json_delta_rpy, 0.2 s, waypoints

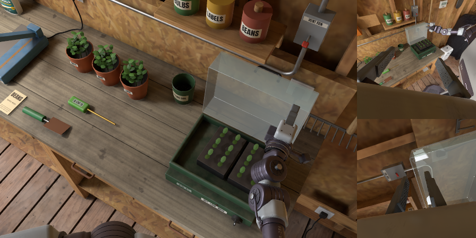R 398 -761 336, 75 -66 -9, -6 7 -100, 38. L 353 77 628, 20 -90 -38, -96 -11 -25, 104. Camera -82 -305 1237, 51 -11 -85, -24 -97 -1

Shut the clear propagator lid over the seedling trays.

{"right": {"position": {"x": 14.3, "y": -16.3, "z": -1.3}, "rotation": {"roll": -0.6, "pitch": 0.3, "yaw": 0.1}}, "left": {"position": {"x": -0.1, "y": -0.1, "z": 0.0}, "rotation": {"roll": -0.1, "pitch": 0.0, "yaw": 0.0}}}
